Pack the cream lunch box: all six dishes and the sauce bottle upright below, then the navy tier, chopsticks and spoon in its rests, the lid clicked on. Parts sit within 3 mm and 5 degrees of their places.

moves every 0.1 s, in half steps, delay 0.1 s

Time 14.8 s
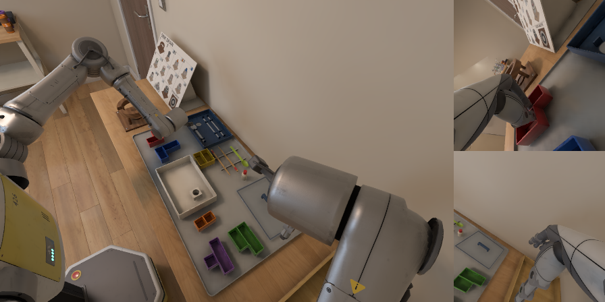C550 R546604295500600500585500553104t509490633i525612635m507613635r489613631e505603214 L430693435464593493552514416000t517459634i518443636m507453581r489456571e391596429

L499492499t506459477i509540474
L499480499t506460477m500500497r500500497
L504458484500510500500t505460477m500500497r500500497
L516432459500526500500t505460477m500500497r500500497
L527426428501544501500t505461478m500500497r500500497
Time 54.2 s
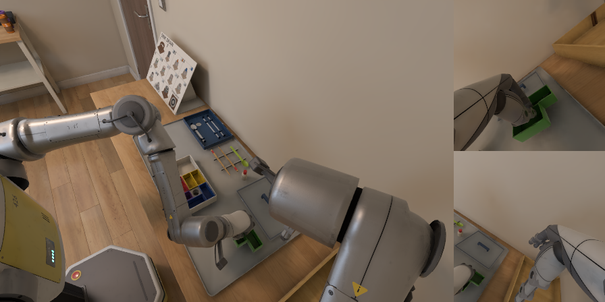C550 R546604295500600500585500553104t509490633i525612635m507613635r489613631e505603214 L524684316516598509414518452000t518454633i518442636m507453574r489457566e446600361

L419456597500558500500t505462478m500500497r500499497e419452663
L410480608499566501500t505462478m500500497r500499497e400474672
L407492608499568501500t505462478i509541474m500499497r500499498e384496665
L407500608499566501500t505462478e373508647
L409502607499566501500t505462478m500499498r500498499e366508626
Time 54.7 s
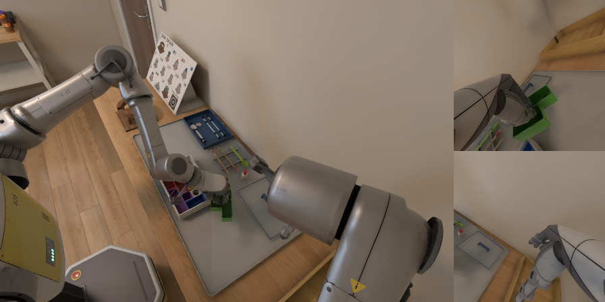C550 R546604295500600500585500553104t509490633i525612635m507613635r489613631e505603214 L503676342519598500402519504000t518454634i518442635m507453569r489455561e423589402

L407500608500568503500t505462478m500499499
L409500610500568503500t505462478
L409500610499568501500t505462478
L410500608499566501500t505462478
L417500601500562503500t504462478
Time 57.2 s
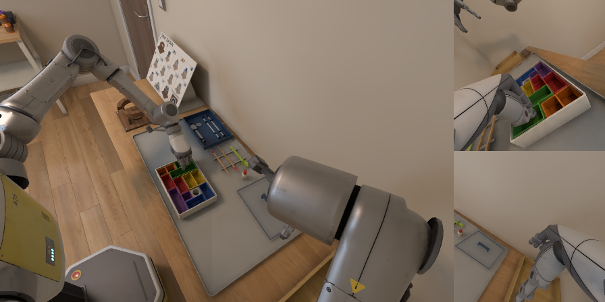C550 R546604295500600500585500553104t509490633i525612635m507613635r489613631e505603214 L465691387510598486448517584000t518454633i518442636m507451568r489453560e380596432

Lt500500499i500499500
Lt500500499
Li500499500
Lt500499500
Lt500502500i500498500
Lt499507500i499493499m500501503r500501503
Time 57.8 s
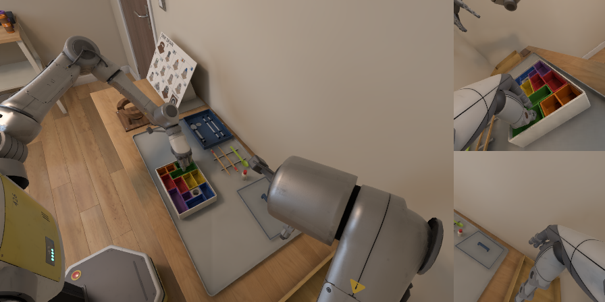C550 R546604295500600500585500553104t509490633i525612635m507613635r489613631e505603214 L465692387510598486448517584000t517457634i518440636m507451568r489453560e381597433

Lt499509500i499492499m500502505r500501506
Lt499506501i499496500m500501508r500501506
L497494500r500501506
L497482500m499499504r500502505
L501462499500496500500m499500502
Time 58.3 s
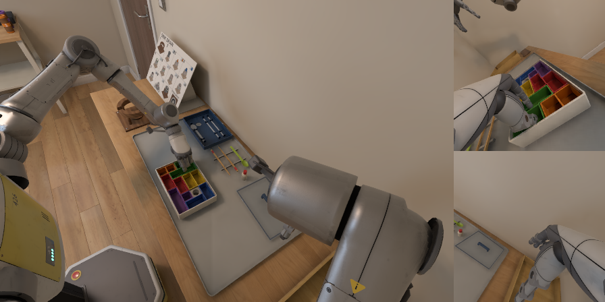C550 R546604295500600500585500553104t509490633i525612635m507613635r489613631e505603214 L465691387510598486448517584006t516465634i517433636m507453576r489455568e381597433

L510442499500490500500m500500502r500501502
L525440497501478501500t500503500i500498500m500500502
L552460493503456503500t499506500i499494500m500500502
L576482489503438503500m500500502
L592494488504426504500
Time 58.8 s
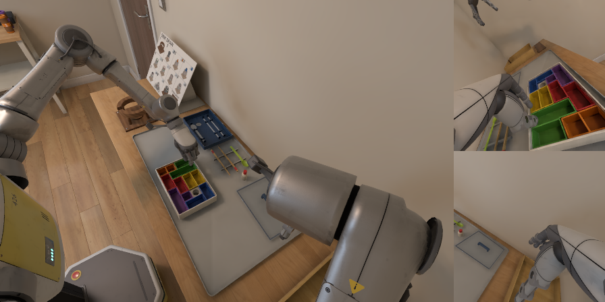C550 R546604295500600500585500553104t509490633i525612635m507613635r489613631e505603214 L474679386511599489429515569011t515469635i516430636m507453579r489457571e380588430

L599498487504420504500
L601498485504418504500
L601498485503418503500
L602496487503418503500
L602496490501418504500e610502415
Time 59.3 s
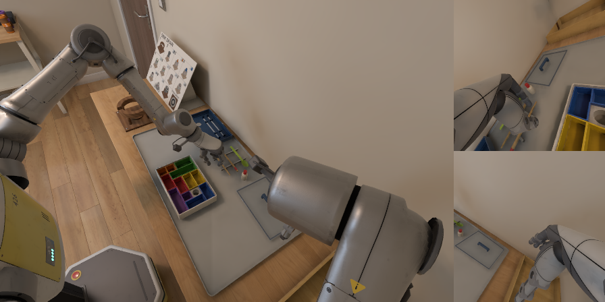C550 R546604295500600500585500553104t509490633i525612635m507613635r489613631e505603214 L501679383509600499400509503014t515471634i516428636m507453580r489457571e402581417

L602498490501418504500e608520410
L593502489500420506500e606522396
L589498488501426504500
L571498489501442501500
R496496501 L542498492500462500500
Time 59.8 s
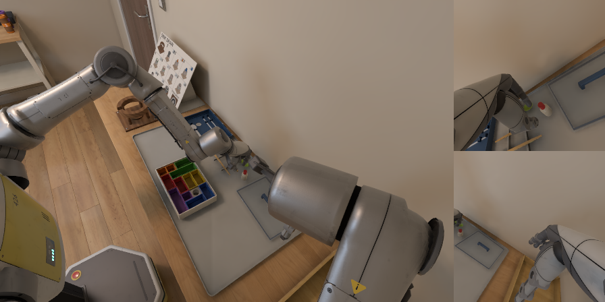C550 R546604295500600500585500553104t509490633i525612635m507613635r489613631e505603214 L527679381503600502422503438014t515471634i516428636m507453580r489457571e428583392

L517500497500480500500
hold
L500498500
L499498499
hold
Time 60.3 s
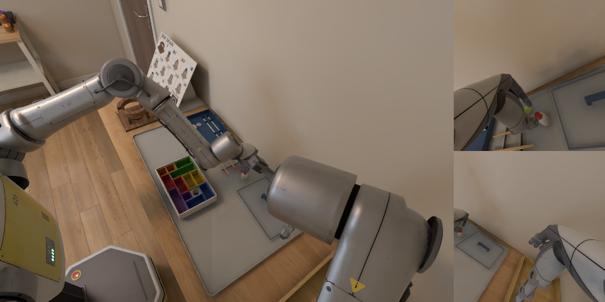C550 R546604295500600500585500553104t509490633i525612635m507613635r489613631e505603214 L531679380502600502431503428014t515471634i516428636m507453580r489457571e435587384

L497504500
L499512499501500499500
L499520496
L497524497e511520492
L497522500
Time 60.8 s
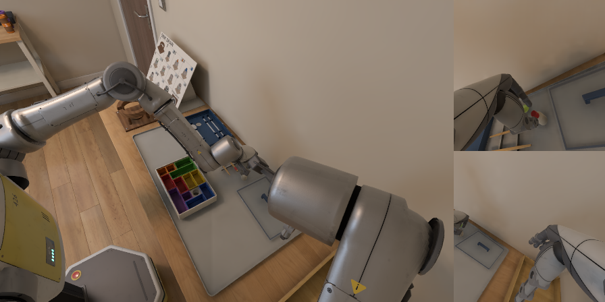C550 R546604295500600500585500553104t509490633i525612635m507613635r489613631e505603214 L531683379503600503431504428014t515471634i516428636m507453580r489457571e435589383

L497516500
L496510501t501495500i501504500
Lt501493500i501506500
L497500500
Lt501495500i500506500
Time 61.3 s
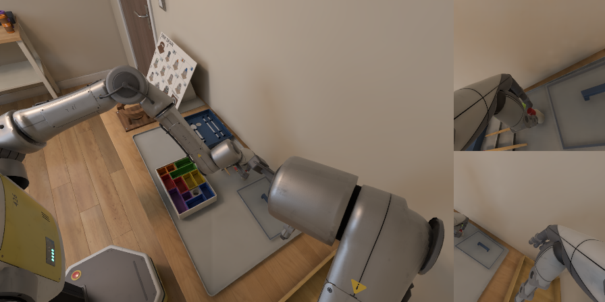C550 R546604295500600500585500553104t509490633i525612635m507613635r489613631e505603214 L531686379503600503431504428007t516466635i517432636m507453580r489457571e436591383

Lt501495500i500506500
Lt501495500i501506500
Lt500493498i501507498
L493492499500502500500t502477491i504523490m500500497r500500498
L484482496500506500500t504463481i507536480r500500497
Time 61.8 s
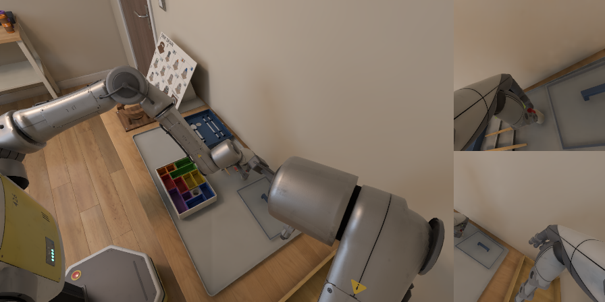C550 R546604295500600500585500553104t509490633i525612635m507613635r489613631e505603214 L531686379503600503431504428002t516463635i517436636m507453580r489457571e437591383

L465462487500514500500t505459477i508539476m500500496r500500497
L432442474500526500500t504466483i507533482m500500497r500500497e454430531
L406438461500536500500t502474489i505526487m500500497r500500497
L389460452500542500500t503473488i505528486m500500497r500500497
L382484448499546501500t503469485i506532483m500500497r500499497
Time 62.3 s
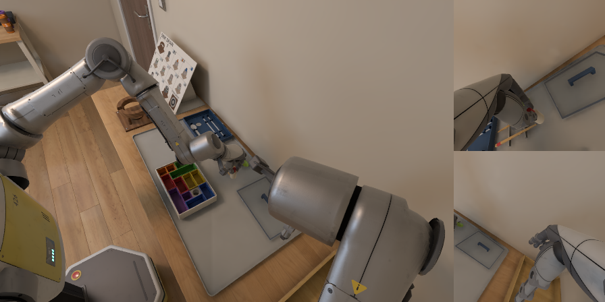C550 R546604295500600500585500553104t509490633i525612635m507613635r489613631e505603214 L516675373504600503417505445000t517461634i517437635m507452575r489456566e427577390

L380496450499548504500t504465482i507535480m500500497r500499497e437480559
L384500451499546504500t505462479i508539477m500500497r500499497e442486552
L393500454499542501500t505462479m500500497r500499497e446496548
L411500461497534503500t505462480m500500497e457502539
L442500475497522503500t504463480m500499497r500499499e474502522
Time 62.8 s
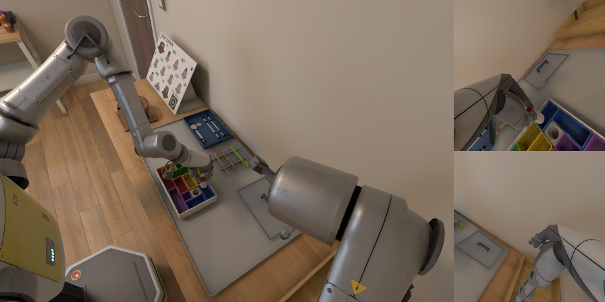C550 R546604295500600500585500553104t509490633i525612635m507613635r489613631e505603214 L486674360505600502402505482000t517460633i517437635m507452570r489455561e410572406

L472500488499512501500t504463480r500499499
Lt504464481i508537478
Lt503472487i506530485m500500499r500499499
L496498501499500501500t501479492i504523490m500499498r500499499
L496498501t501483494i503519492m500500499
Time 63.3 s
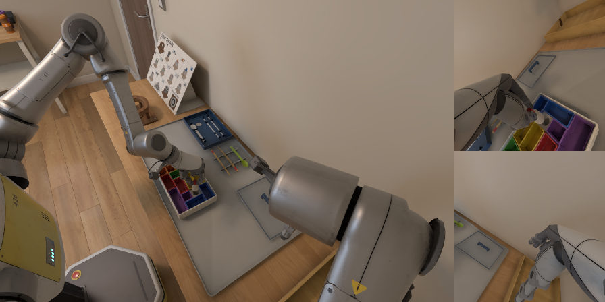C550 R546604295500600500585500553104t509490633i525612635m507613635r489613631e505603214 L481674357504600501401504490000t517460634i517437635m507451567r489453560e406572409

Lt501483494
L499500499t501482493m500500501
L499506499499500499500t501482493i503518493m500500501r500500501
L499514499497500497500t501482493
L499522499t501482493
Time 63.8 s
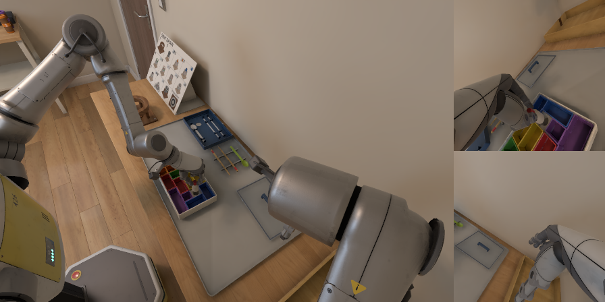C550 R546604295500600500585500553104t509490633i525612635m507613635r489613631e505603214 L481675357504600500401504490001t517462634i517438635m507451567r489453560e406573409

L497524500t501482493
L497522500t501482494
L497518500t501482494
L497520500t501482494
L497522500t501482493
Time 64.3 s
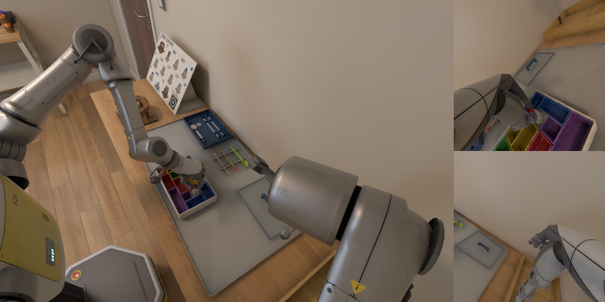C550 R546604295500600500585500553104t509490633i525612635m507613635r489613631e505603214 L481681357505600499401505490001t517462634i517438635m507451567r489453560e408579411

L497520500t501481493
L496516501t501490497i502510497e508514500
L496508501t500499500i500501500
L497502500t500501500i500499500
Lt500501500
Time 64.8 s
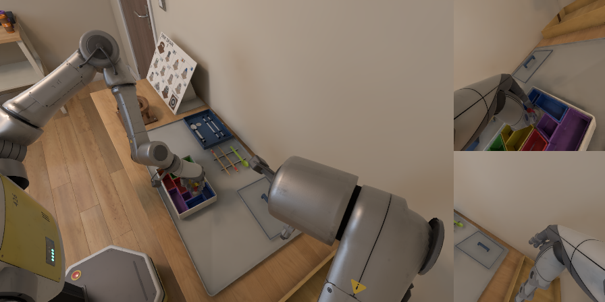C550 R546604295500600500585500553104t509490633i525612635m507613635r489613631e505603214 L481685357505600499401505490003t516463634i517436636m507451567r489453560e410583412

L499500501t500501500
Lt500501500i500499500
Lt499504500i499496500
Lt499506500i499493500m500502504r500502505
Lt499505500i499495500m500503506r500503507
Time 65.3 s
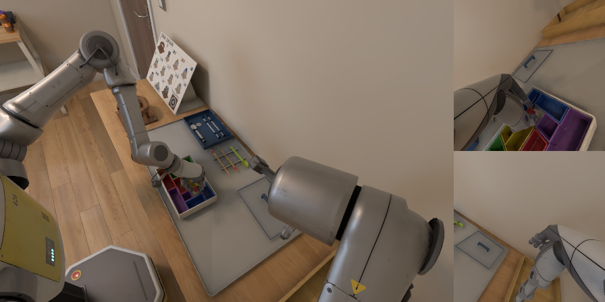C550 R546604295500600500585500553104t509490633i525612635m507613635r489613631e505603214 L481686357505600499401505490007t516466634i517433636m507451567r489453560e410583412

Lt500502500m500501506r500503507
Lm500500504r500501506
Lm500500502r500501504e494530517
Lm499499504r500500503e484564538
Lm499499504e478584546
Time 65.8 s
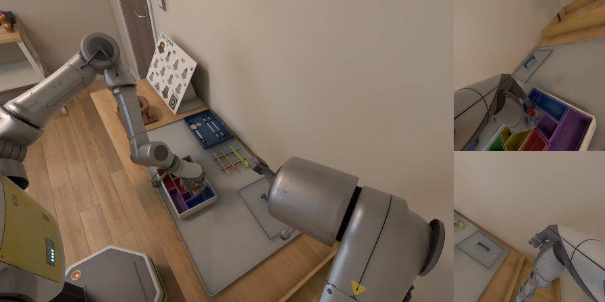C550 R546604295500600500585500553104t509490633i525612635m507613635r489613631e505603214 L481685357505600499401505490012t515469634i516429636m507453574r489457570e409586414

Lm499499504e478592544
L497500500e480598537
Lm500500502e479600532
Le480602522
Le481606515
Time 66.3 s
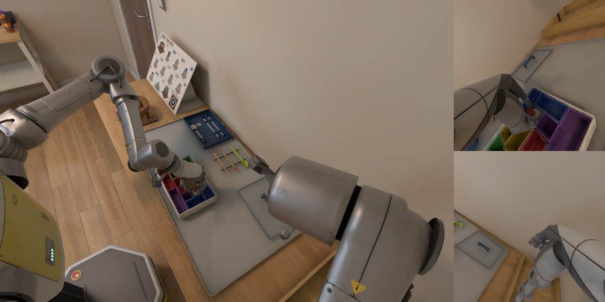C550 R546604295500600500585500553104t509490633i525612635m507613635r489613631e505603214 L481685357504600499401504490012t515469634i516429636m507453579r489456571e404609424

Lm500500501e484610507
L497498500e483612500
Le485616490
Le486618480
Le493582482
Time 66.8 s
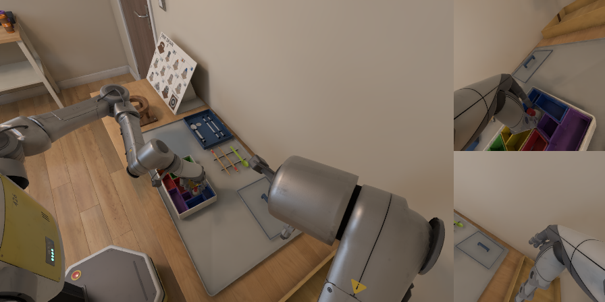C550 R546604295500600500585500553104t509490633i525612635m507613635r489613631e505603214 L481685357504600499401504490012t515469634i516429636m507453580r489456571e399638426

hold
hold
hold
L496486507500506500500t500498500i500503500
L494474520500518503500t500497499i500505499
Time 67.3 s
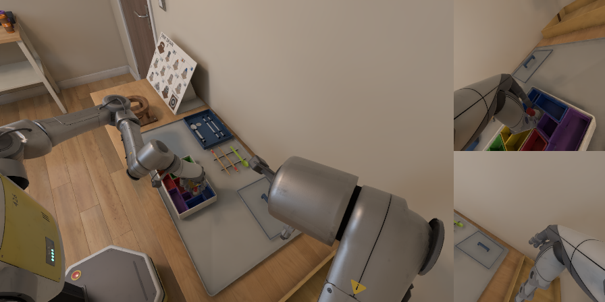C550 R546604295500600500585500553104t509490633i525612635m507613635r489613631e505603214 L481685357505600499401505490012t515469634i516429636m507453580r489456571e398648424

L491476545500540506500t501486496i502515495m500500498r500500498
L490484569500562508500t500498500i500501500m500500501r500500501
L487492586501576510500t500493498i501507498m500500499r500500499
L488496593504582510500t500487496i502513496m500500497r500500497
L489500595506582509500t499503501i499498501m500500501r500500501
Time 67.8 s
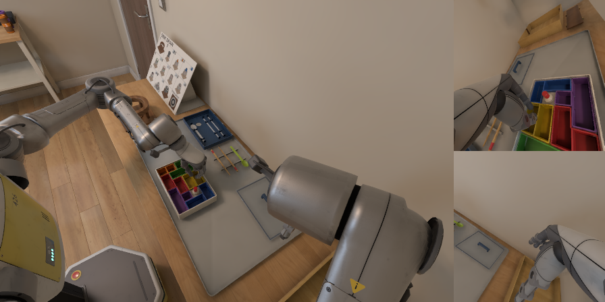C550 R546604295500600500585500553104t509490633i525612635m507613635r489613631e505603214 L479682373497600501408497540000t517461632i518439634m507453579r489456570e386634433

L489500595506584509500t498508503i498490503m500500502r500500502
L486502595507586507500
L485502593507588507500
L482502593510590507500
L481502595513590504500
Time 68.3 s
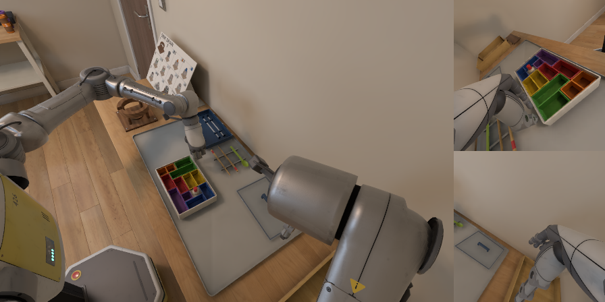C550 R546604295500600500585500553104t509490633i525612635m507613635r489613631e505603214 L476683399496599512464488593006t516465634i517433635m507453581r489456571e385624434

L481504595514590503500
L482506596514588500500
L481506597514588500500
L479506599514590497500e528494486
L481504595513584496500e521492490
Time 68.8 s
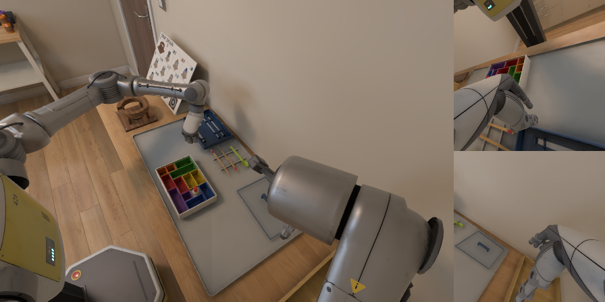C550 R546604295500600500585500553104t509490633i525612635m507613635r489613631e505603214 L472684425512597520543477587006t516466635i517433635m507453581r489456572e395625430

L481504586511576494500e510496496
L485502562510554496500
L490500535507530499500
L494500514506514500500
hold
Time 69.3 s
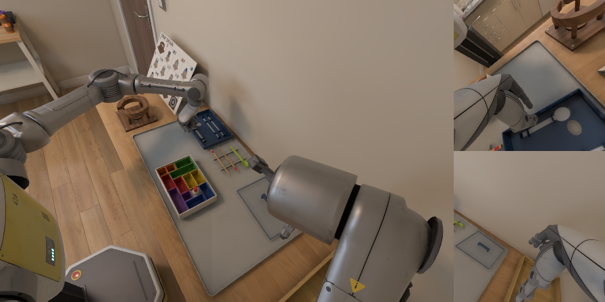C550 R546604295500600500585500553104t509490633i525612635m507613635r489613631e505603214 L470685442525595516579470554006t516466635i517433635m507453581r489456572e395623430

hold
L499512501
L500524503
L500532503500498503500
L500530500
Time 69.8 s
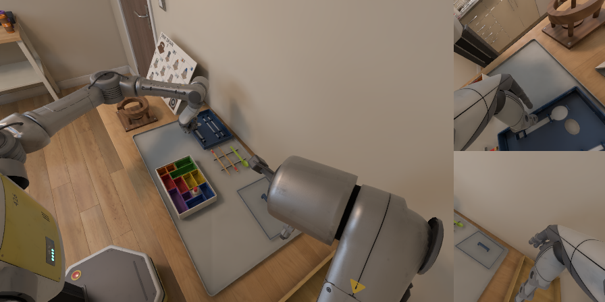C550 R546604295500600500585500553104t509490633i525612635m507613635r489613631e505603214 L470689443525595517579470553006t516466635i517433635m507453581r489456572e395625429

L499524499500500500500
L496516499t500497500i500501500
L496508499t501494500i501505500
L497502500
Lt501495500i501505500
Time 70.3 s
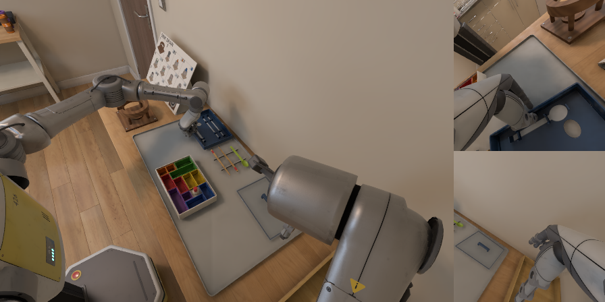C550 R546604295500600500585500553104t509490633i525612635m507613635r489613631e505603214 L470694443525595517579470553001t516462635i517436636m507453581r489456572e396628429

L499500499t501495500i500505500
Lt501495500i500505500
hold
L497496500t502485494i503515494m500500498r500500498
L497486500t504469485i506529485m500500496r500500497
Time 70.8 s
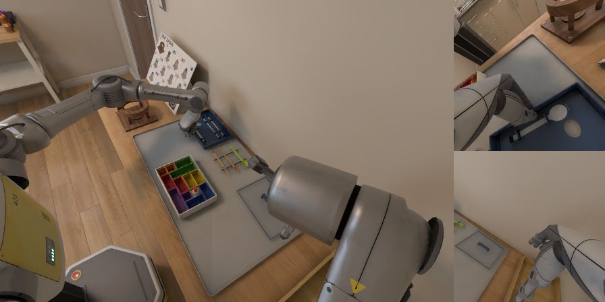C550 R546604295500600500585500553104t509490633i525612635m507613635r489613631e505603214 L470694442525595517579470553000t517458635i517441636m507453580r489456571e397628429

L499470499t506459475i509539474r500500497
L499442490500494500500t505460476i508537475m500500497r500500497
L500418477501486499500t506459476i509538476m500500497r500500497e504448501
Re501498504 L505416451501470499500t505459476m500500497r500500497e503436500
L512430424499452499500t505459477m500500497r500500497e509452497
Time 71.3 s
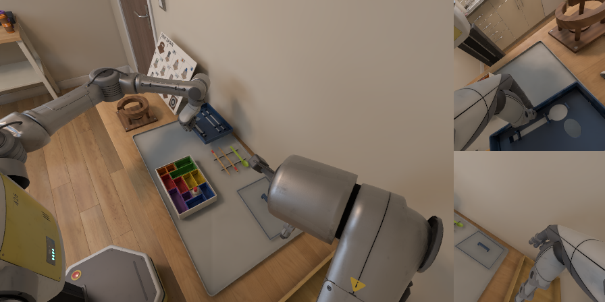C550 R546604295500600500585500553104t509490633i525612635m507613635r489613631e505603214 L471681439523595519575470559000t517456634i518443635m507453575r489456566e396622429

L519460411499438499500t505459477m500500497r500499497e510482496
Re503506509 L526484407499432499500t505460477m500500497r500499497e513496496
L529498407499430499500t505460477m500500497r500499497e516502493
L532500413499430499500t505460477m500500497e520510492
L533498417499430499500t505460477m500499497r500499498e514512492
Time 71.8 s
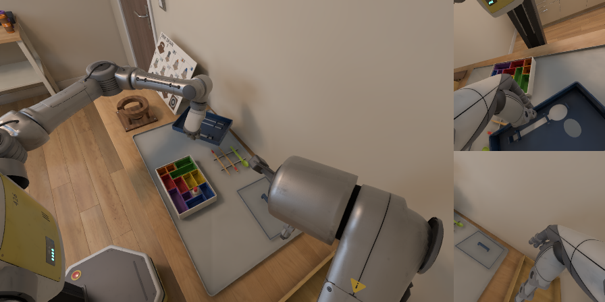C550 R546604295500600500585500553104t509490633i525612635m507613635r489613631e505603214 L477674416509595529530470591000t518456634i518442635m507452570r489455562e397615429

L535498424499430499500t505460477e518508490
L536496431500428497500t505460477r500499499
L534500438500428497500t505460477
L534498447499430499500t505460477
L532498452499430499500t505460477
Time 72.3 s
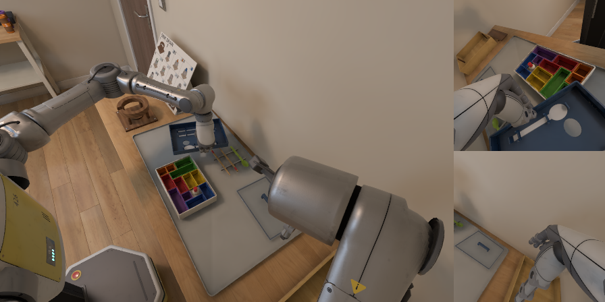C550 R546604295500600500585500553104t509490633i525612635m507613635r489613631e505603214 L486674398489595528468470590000t518456634i518442635m507451568r489454560e401616427

L529498458501430499500t505460477
L526500463501430499500t505460477e511488492
L520498469500430497500t505460477
L516498473500430497500t505460477
L510498479501430499500t505460477
